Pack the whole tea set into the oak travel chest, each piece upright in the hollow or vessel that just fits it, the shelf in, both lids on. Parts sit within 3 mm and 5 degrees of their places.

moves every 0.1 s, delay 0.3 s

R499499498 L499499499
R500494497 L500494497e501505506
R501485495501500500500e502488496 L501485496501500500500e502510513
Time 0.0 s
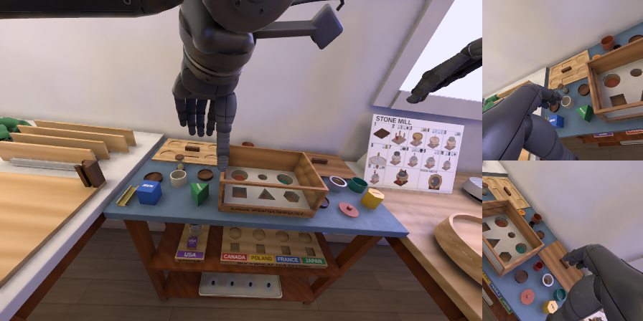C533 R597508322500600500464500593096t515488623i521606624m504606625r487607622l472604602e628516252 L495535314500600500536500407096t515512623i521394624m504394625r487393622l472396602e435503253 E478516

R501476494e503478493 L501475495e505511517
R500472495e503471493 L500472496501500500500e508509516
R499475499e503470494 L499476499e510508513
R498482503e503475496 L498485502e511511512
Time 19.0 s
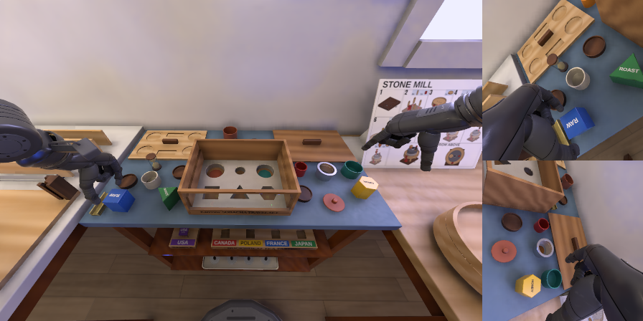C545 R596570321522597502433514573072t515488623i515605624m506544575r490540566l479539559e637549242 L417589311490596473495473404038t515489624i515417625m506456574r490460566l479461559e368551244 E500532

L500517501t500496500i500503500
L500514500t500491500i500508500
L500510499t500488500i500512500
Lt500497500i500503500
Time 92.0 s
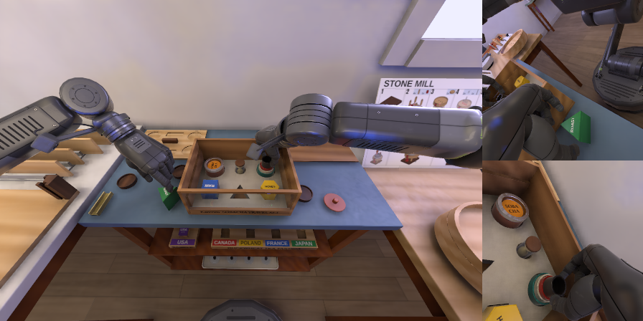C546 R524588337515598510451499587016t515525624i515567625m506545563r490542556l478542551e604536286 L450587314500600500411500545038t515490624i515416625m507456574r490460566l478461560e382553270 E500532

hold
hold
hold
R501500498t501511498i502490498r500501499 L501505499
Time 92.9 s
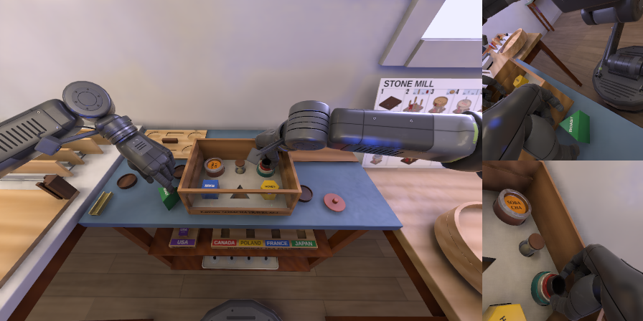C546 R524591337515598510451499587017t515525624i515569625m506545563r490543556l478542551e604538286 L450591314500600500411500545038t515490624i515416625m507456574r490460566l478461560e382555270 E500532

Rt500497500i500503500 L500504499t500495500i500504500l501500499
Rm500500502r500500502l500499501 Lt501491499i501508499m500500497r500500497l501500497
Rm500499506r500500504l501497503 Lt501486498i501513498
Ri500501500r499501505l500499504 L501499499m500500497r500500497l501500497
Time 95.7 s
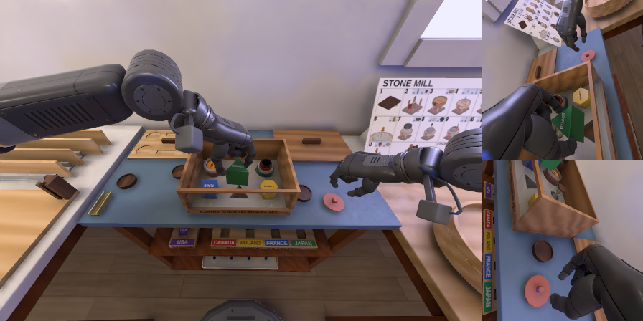C546 R571592311511599513425499567013t515527624i515567626m507543574r490540566l479539560e638551235 L500574314499600499409499458026t515481624i516425625m507455563r490458556l478458551e402533286 E500532

hold
hold
hold
hold
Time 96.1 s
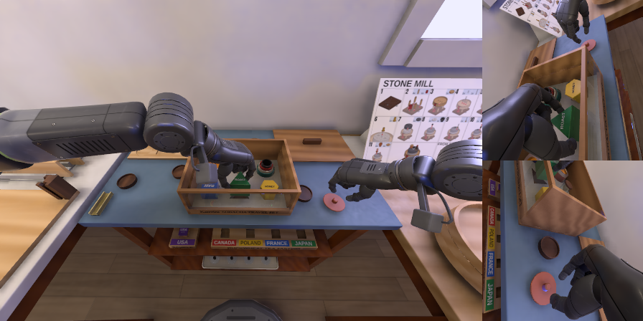C546 R572596311511598514424500565013t515527624i515567626m507543574r490540566l479539560e639552234 L501586314500600500411500454026t515481624i516425625m507455563r490458556l478458551e402538287 E500532

hold
R498498500 Lt502486498r500499500
R497498500 L498499500
hold
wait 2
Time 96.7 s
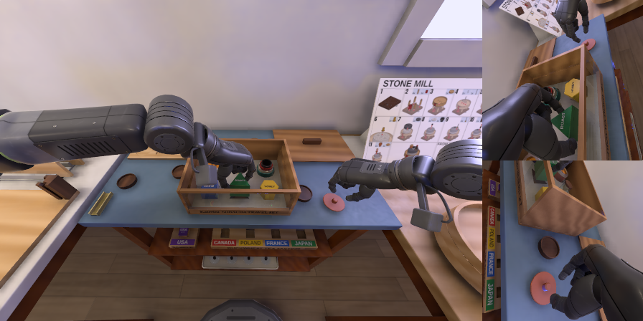C546 R571596311511598513424500565013t515527624i515567626m507543574r490540566l479539560e639552234 L500586314500600500411500454026t515481624i516425625m507455563r490457556l478458551e401538287 E500532

L499499499
L499500499
L498501499
L498503499
L499504499
L500505499
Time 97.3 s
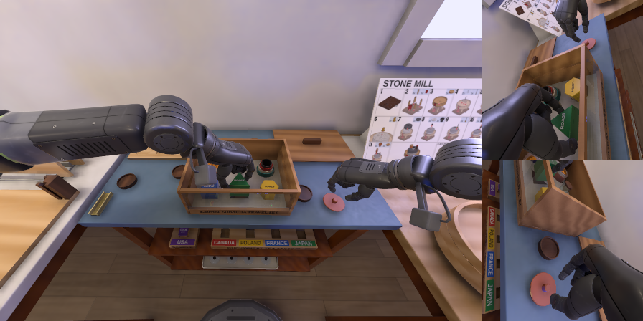C546 R571596311511598513424500565013t515527624i515567626m507543574r490540566l479539560e639552234 L500586314500600500411500454026t515481624i516425625m507455563r490457556l478458551e401538287 E500532

L500505499
L499505499
L499504499
L499504499
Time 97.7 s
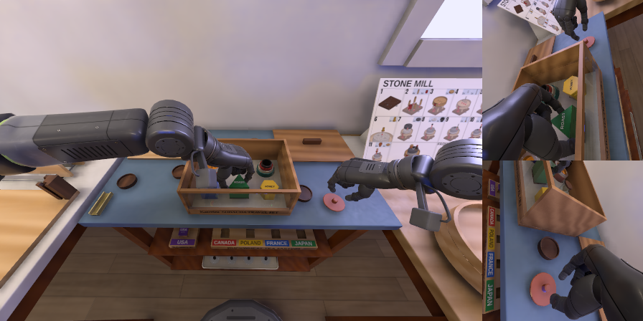C546 R571596311511598513424500565013t515527624i515567626m507543574r490540566l479539560e639552234 L500589314500600500411500454026t515481624i516425625m507455563r490457556l478458551e401539287 E500532

L499505499
L499505499
L499505499
L499504499e500499500
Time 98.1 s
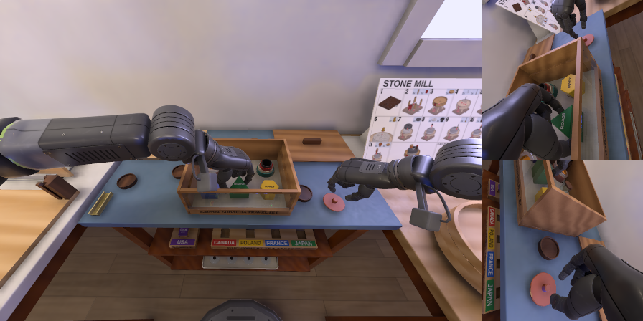C546 R571596311511598513424500565013t515527624i515567626m507543574r490540566l479539560e639552234 L500591314500600500411500454026t515481624i516425625m507455563r490457556l478458551e401540288 E500532

L499504499
hold
hold
hold
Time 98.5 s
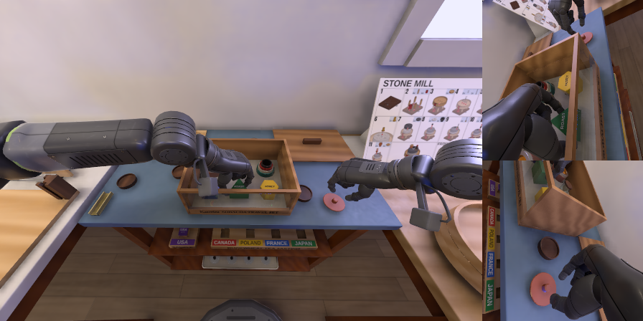C546 R571595311511598513424500565013t515527624i515567626m507543574r490540566l479539560e639552234 L500593314500600500411500454026t515481624i516425625m507455563r490457556l478458551e401541288 E500532

R499508498 L499500499t501489498i501510498
R498517498t500504500i500497500 Lt500496500i500504500
R498520498t500506500i500495500 Lt500501500i500499500
R499516499t500506500i500495500 L500499500t500501500i500499500
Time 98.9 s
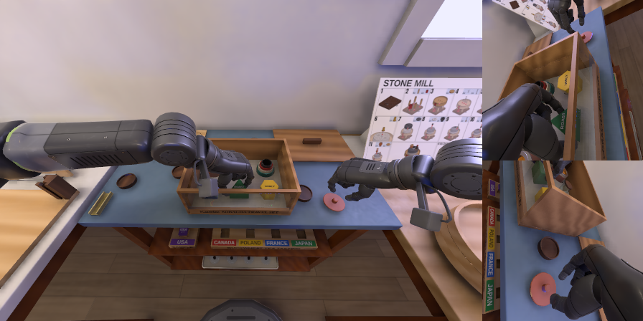C546 R571595311511598514424500565013t515527624i515567626m507543574r490540566l479539560e639552234 L500593314500600500411500454026t515481624i516425625m507455563r490457556l478458551e401541288 E500532

R499509499t500505500i501494500 Lt500502500i500498500
Rt500505500i501494500 Lt500502500i500498500
Rt500505500i501494500 L499499499t500503500i500497500
Rt500502499i500496499 Lt500503500i500498500m500501503r500501502l500501502
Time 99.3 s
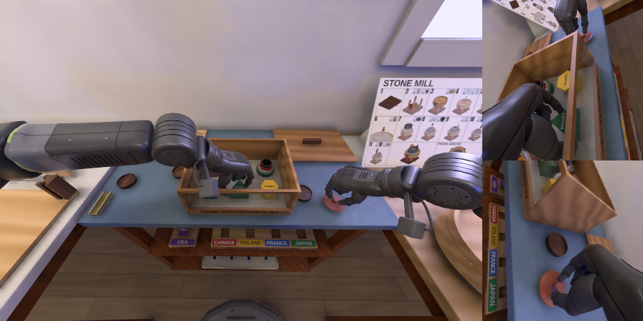C546 R571603311511598513424500565005t515532625i515562626m507543574r490540566l479539560e639553234 L500594314500600500411500454029t515483625i515423625m507455563r490457556l478458551e401541288 E500532

Rt501507498i501493498m500500499r500500499l500500499 Lt500502500m500501506r500501504l500501503
Rt501512496i502488496m500500497r500500497l501500497 Lr500503505l501502506
Rt502516494i503485494 Lm500500506r500502506l500501504
R500494499m500500497r500500497l501501497 L499492499m500500506r500500504l500500503
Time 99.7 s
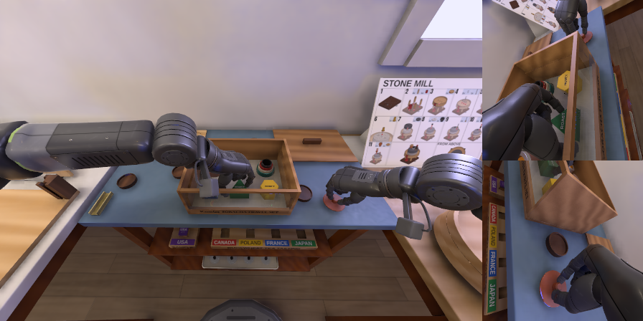C546 R571603311511598514424499565003t515533625i516559626m507543574r490540566l479539560e639553234 L500594314500600500411500454033t515486625i515421625m507456564r490458557l478459552e401541288 E500532

R500483499t501516495i502485495m500500497r500500497l501500497 L499481499r500499503l500500502
R498467500500502500500m500500497r500500497l500500498 L499465499r500500502
R496453500500504500500m500500497r500500497l500500498 L499451499500499500500
R490445501500506500500e496484515 L490450507500495500500m500500501r500500502l501500501e497477492
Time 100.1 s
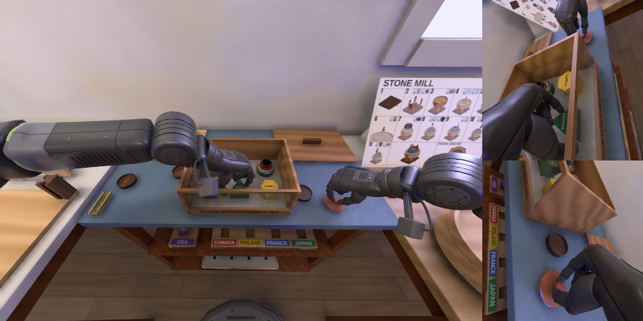C546 R571602311511598513424500565001t515534624i517558626m507543571r490540563l479539556e639553234 L500592314500600500411500454033t515487625i515421625m507457572r490459563l478460557e401541288 E500532

R481445504500507500500t502515495i503484494m500500497r500501497l500501498e492478526 L476462521500490500500e490484488
R469452508500508500500 L462479533500485500500r500500501e484494486
R458464512500508500500m500500497l500501498 L456491539500483500500l500501501e483501487
R450475514500507499500i502485494r500501498 L455497541500483500500e485505489
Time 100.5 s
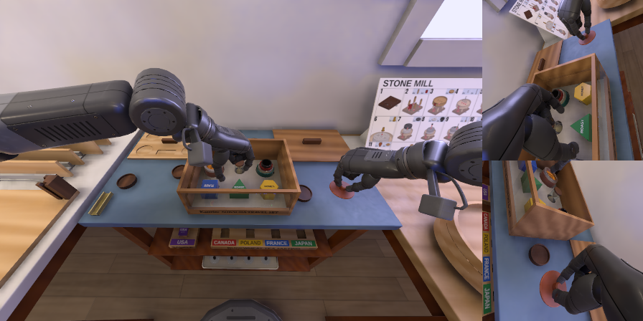C545 R567582312512598513429499571001t515535624i516558626m507544567r490540559l479540553e637547240 L496574318500600500415500448033t515487625i515420625m507457574r490459566l479460559e399533285 E500532

R445484515501507499500 L455498541500483500500e487504490
R443490515501508500500m500501498r499501499l500501499 L455500540500482500500e490503492
R443493515501508501500 L454501540500482500500
R444492516500507501500e453478545 L455499540501483500500
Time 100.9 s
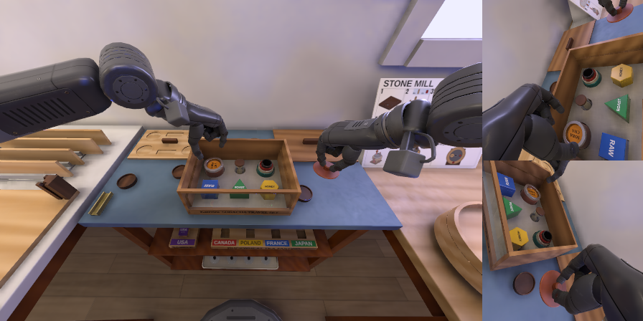C546 R549571318514598511437500577001t515535624i516558626m507544564r490542556l478541551e628537259 L479572334500600499429500430033t515487625i515420625m507456574r490460566l479461560e393534280 E500532

R444493515500507500500e448477541 L455500540501483501500
R444494515501507500500e446481537 L456500540501483501500
R444493515501507500500e443482532 L456499540501483501500
R445493515501507500500 L457501539501483500500
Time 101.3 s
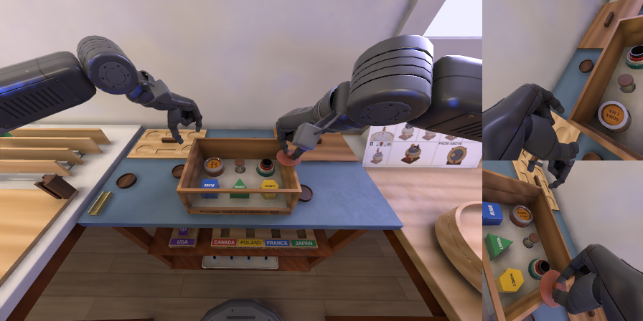C546 R530568323514598510444500583002t515535624i516558626m507545563r490542556l478542551e615529273 L464571348501600499445500416033t515487625i515420625m507456574r490460566l479461560e391534277 E500532

R445493515501508500500 L457506539500483500500
R445495516501508501500 L460513538501483500500
R445500516501507501500e439495515 L465525533501483501500
R450511514501507501500 L473534525501484501500
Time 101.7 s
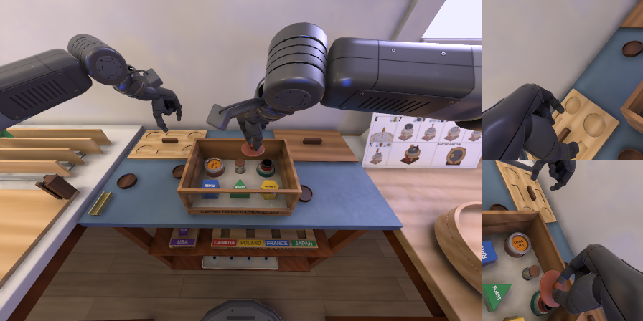C546 R508566330516598509453500588002t515535624i516558626m507545563r490542556l478542551e593522287 L446573365501600500466500406033t515487625i515420625m507456574r490460566l479461560e392535278 E500532

R459525511501507500500 L484537515501486501500
R472536507501506500500 L494533506501489501500e503510505
R487539503501504500500 L500524502501492500500e502506503
R497533500501502501500 L501513499
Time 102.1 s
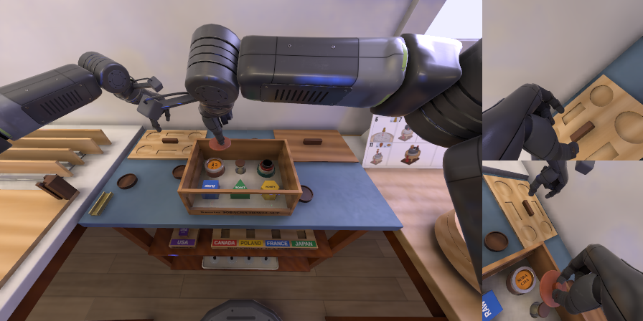C546 R487568336516598508462499593002t515535624i516558626m507545563r490542556l478542551e569520293 L433584377500600500488500401033t515487625i515420625m507456574r490460566l479461560e395539282 E500532

R501523499 L501504499500498500500
R501513499 L501500498
R501505499
hold
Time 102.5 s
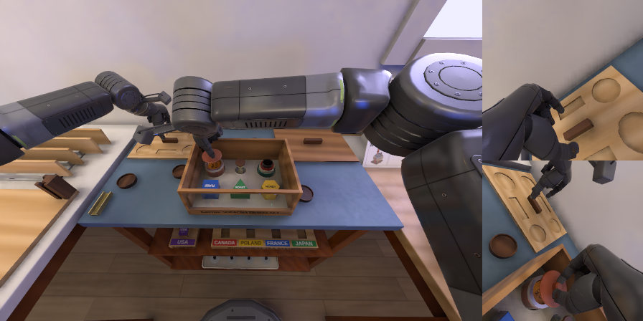C546 R481583337517598507467498594002t515535624i516558626m507545563r490542556l478542551e560528297 L432593378500600500498500400033t515487625i515420625m507456574r490460566l479461560e396542283 E500532

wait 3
R502499499 L502498499
R503499499 L503498499
hold
hold
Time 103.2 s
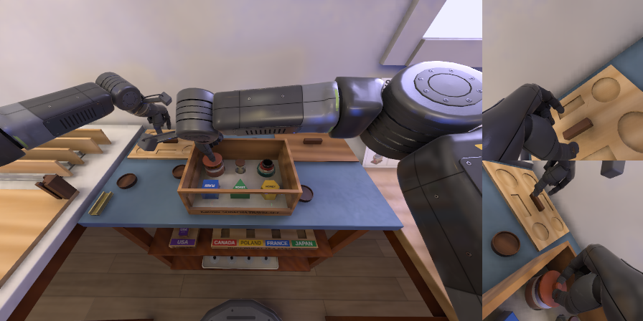C546 R481585338516598508467498594002t515535624i516558626m507545563r490542556l478542551e560529297 L432593378500600500498500400033t515487625i515420625m507456574r490460566l479461560e396542283 E500532

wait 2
Lt500502500i500496501m499500503
Lt500509501i502488501m499496520
Lt500518500i505482500m498474542
R501498499 Lt500520499i506483499m500451544
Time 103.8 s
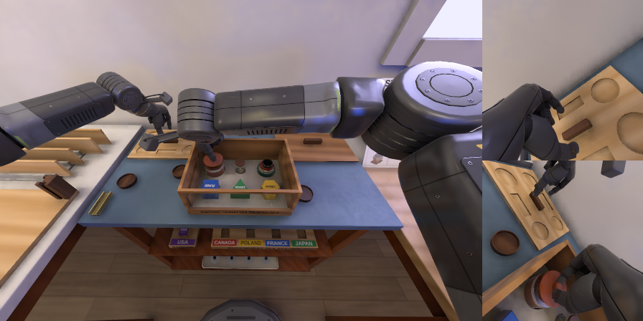C546 R482585338516598508467498594002t515535624i516558626m507545563r490542556l478542551e561529297 L432593378500600500498500400033t515487625i515420625m507456574r490460566l479461560e396542283 E500532

Lt500516498i506486498m500444528
Rt503515495r500501500 Lm502468508
Lm501482500
Lm501493499
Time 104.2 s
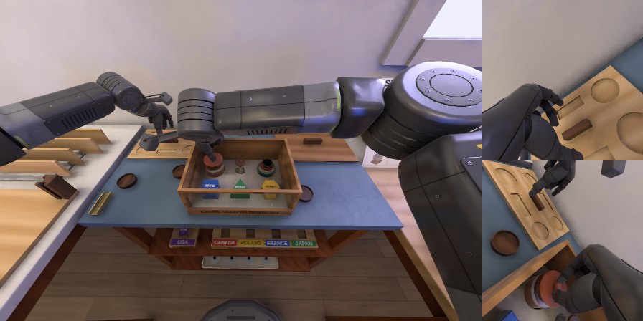C546 R482585338516598508467498594002t515535624i516558626m507545563r490542556l478542551e561529297 L432593378500600500498500400081t515507625i521400626m505421623r490460566l479461560e396542283 E500532

hold
R501499499 Lt500494501i500502501m500502500
R501500499499501500500 L501499499t500488501i500508501m500509500
R502501499499501499500 L501501499t500485501i500511501m500512500
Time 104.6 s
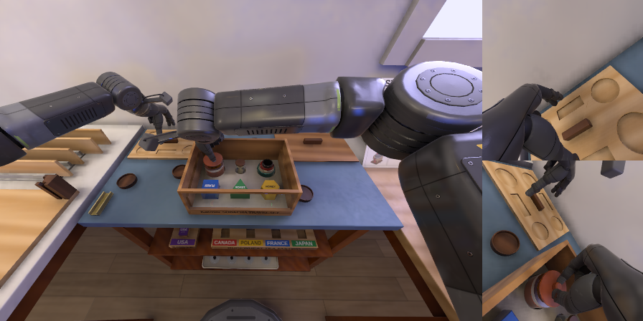C546 R482585338516598508467498594002t515534624i516558626m507545563r490543556l478542551e561529297 L432593378500600500498500400096t515512623i523394624m506394625r490460566l479461560e396542283 E500532

R502502499499500499500 Lt500487500i500512500m500512500
R501503499 Lt500488500i500511500m500512500
R501504499 Lt500487500i500511500m500512500
R501504499e498500500 Lt500484500i500511500m500512500
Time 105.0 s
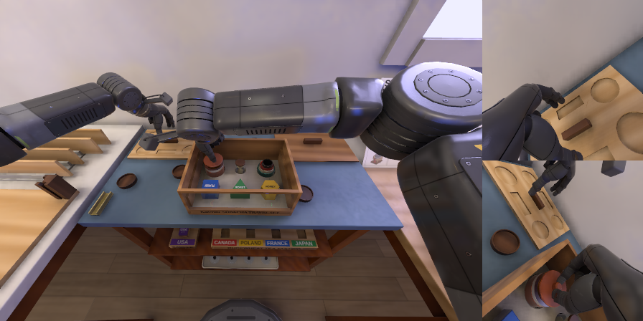C546 R482586338517598506468500595002t515534624i516558626m507545563r490543556l478542551e560529298 L432593378500600500498500400075t515496624i523406626m506406625r490460566l479461560e396542283 E500532

R501504499 Li500511500m500512500
R501504499 Lt500491500i500512500m500512500
Lt500499500i500512500m500511500
Lt500498500i500506500m500505500
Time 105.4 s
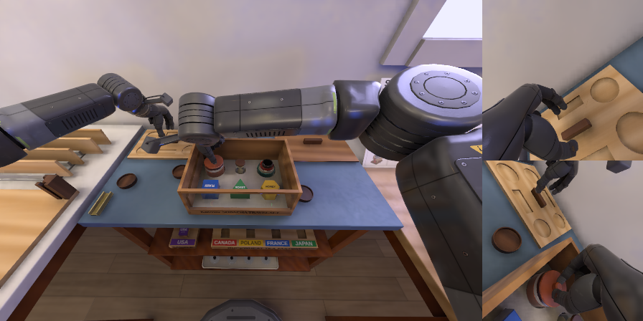C546 R482588338517598506467500595002t515534624i516558626m507545563r490543556l478542551e560530298 L433593378500600500498500400047t515481625i523419626m506420625r490460566l479461560e396542283 E500532

Lt499500500m500501500
Lt500495499i500502499m500502499r500500499
Lt500499500i500502500m500502500
R501499499t501509497i501492497 L501503499t500498500i500502500
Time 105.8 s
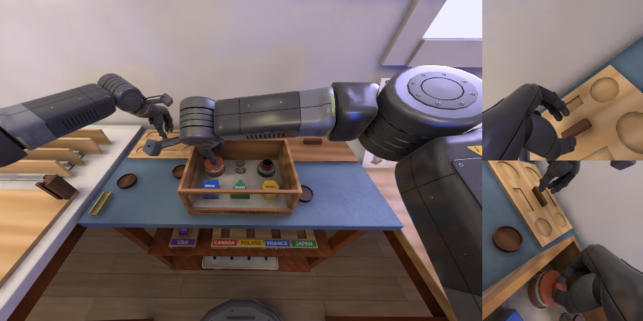C546 R482589338517598506467500595002t515534624i516558626m507545563r490543556l478542551e560530298 L432594378500600500498500400031t515476625i523431626m506431625r490460566l479461560e396542283 E500532

R500500499t500501500i500499500 L501512499t500493498i500504499m500503499r500500498l500500498
Rt500499500i500501500 L501520499t500497500i500504500m500504500r500500501l501500500
Rt500498500i500501500 L500520499t500497500i500504500m500505500l500500501
Rt500498500i500502500 L500514499t500499501i500503501l500500501
Rt500498500 Lt500497500i500504500m500505500
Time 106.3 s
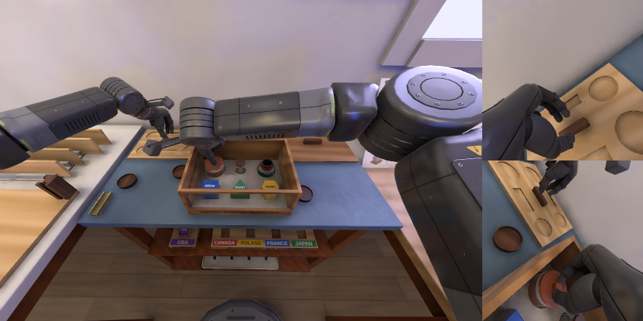C546 R482589338517598506467500595004t515533625i516559626m507545563r490543556l478542551e560530298 L433597379500600500498500400021t515471623i523435625m506434625r490460565l479461559e396543283 E500532

Rt500497500i499504500 L501501498t500497500i500505500m500505500
Rt500498500m500500502r500498503l500499501 Lt500496500i500506500m500505500
Rm500499507r500498507l501498505 Li500505500m501500500
Rm500499505l500499504 Lt500498499i500501499m500501499r500500499
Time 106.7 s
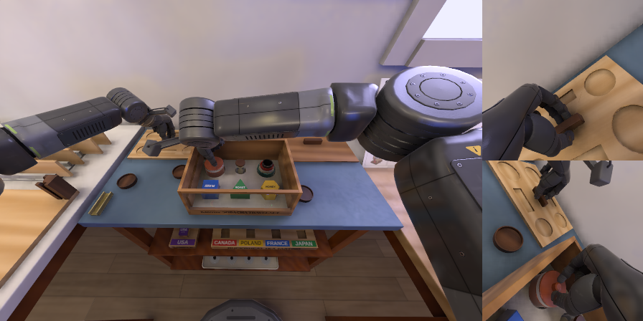C546 R482589338517598506467500595007t515531625i516561626m507545563r490543556l478542551e560530298 L432602379500600500498500400014t515469624i523439626m506440625r490460566l479461560e396546284 E500532

Rm500498505r500500503l500499503 Lt501491497i499503498m500504498r500500497l500500498
R501498499m499498504r500500502l500500502 L501498499t501486495i499506497m499507497l501500497
R501488499r500500502 L501489499t501485495i499507497r500500497
R501476499m500500502l501500502 L501478499i499507497m499507497r500500497l501499497
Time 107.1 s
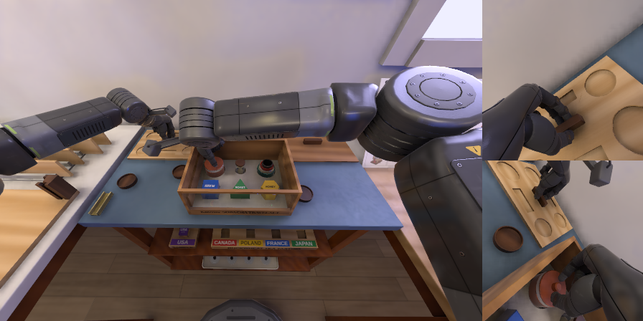C546 R482589338517598506467500595010t515529625i515564626m507544568r490541562l478540555e560530298 L432602378500600500498500400012t515468624i524442626m506441625r491460566l479461560e396546284 E500532

R502459499m500501502r500500502 L501463499
R504450500500500501500l500500502 L501453499m500507497r499500497l500500498e504482500
R515457513498497504500t500494500i500506500l500500502 L501444499r499500497l500500498e506477500
R528474529496495507500t500488500i500511500m500501501 L502441498e507476499
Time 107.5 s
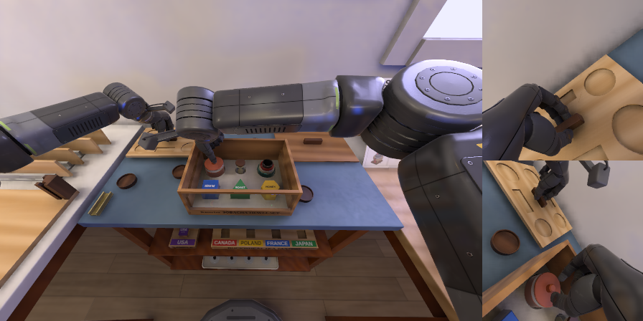C546 R482583337518598506467500595009t515529625i515565626m506542572r490541564l478540557e560528297 L432597378500600500498500400009t515466624i524442625m506442625r491460562l479460556e396545283 E500532

R539492541495494509500t500484500i500516500m500501501 L506441497501500500500r500499497l500499498e508477500
R542503544495494510500t500483499i500517499m500501501 L511444494e509478501
R542508543496494510500t500487499i500513499 L521455484e505480497
R542511543496493510500t500492500 L533468474i499507498r500499499l500499499e503483496
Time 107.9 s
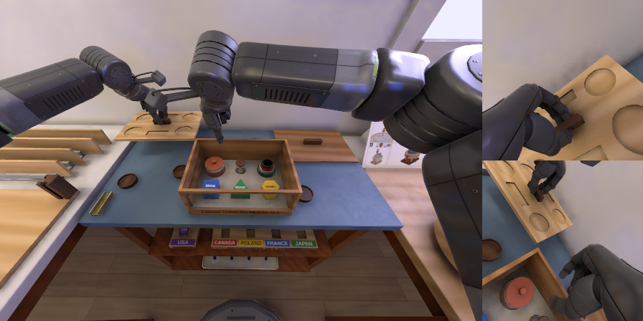C546 R491570347509600503462501593026t515519625i515575626m506543574r490541566l478539559e571526296 L433574378500600501498501400009t515466624i524442625m506442625r490460558l479460553e398535283 E500532

R540513542496493510500 L543483468e501487495
R540518541495494510500 L546493466e502490497
R535528537495494510500 L547499465r500499499e504493500
R529538530496494510500 L547501465500500500500e508491502
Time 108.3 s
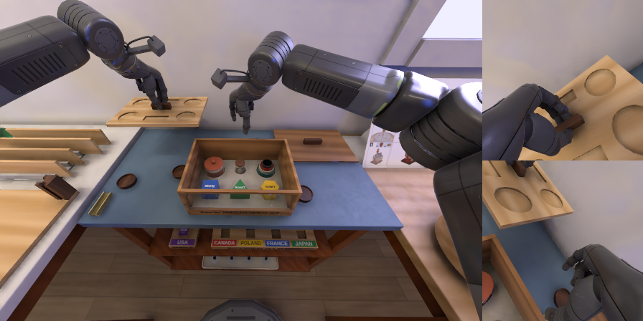C546 R504573362498600497455502589045t515506624i515588625m506544574r490541566l478539559e580534296 L442561371500600501498501400009t515466624i524442625m506442625r490459557l478459552e398529281 E500532

R520542520497494508500 L547500465
R513538511497495507500 L547499465
R505528504498497505500 L547498465
R502519500499498503500 L547499464500500500500
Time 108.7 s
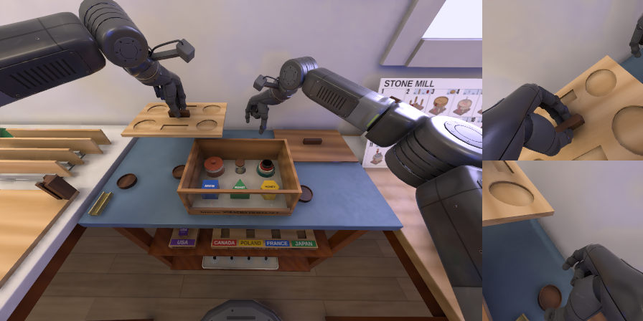C546 R517585376484598489448501585046t515505625i515588625m506544574r490541566l478539559e583546297 L460561358500600502498502400009t515466624i524442625m506442625r490458556l478458551e399524280 E500532

R500509499500499502500 L547499464e523486508
R500503499 L547499465e527484508
L546500466500501500500
L545504467
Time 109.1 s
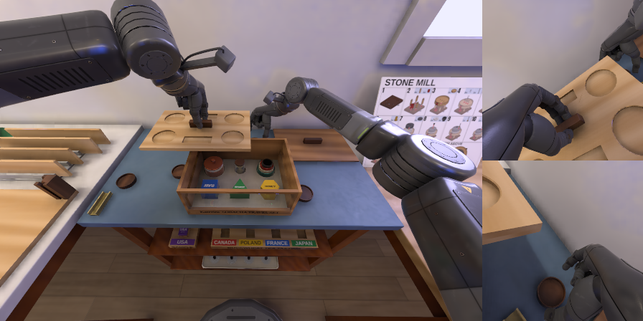C546 R519596378479597486444500583046t515505625i515588625m506544574r490541566l478539559e582556298 L478561344500600502498502400009t515466624i524442625m506442625r490458556l478458551e405520282 E500532

L537508472501500500500
R500498499 L528514479
L515516487
L506515494
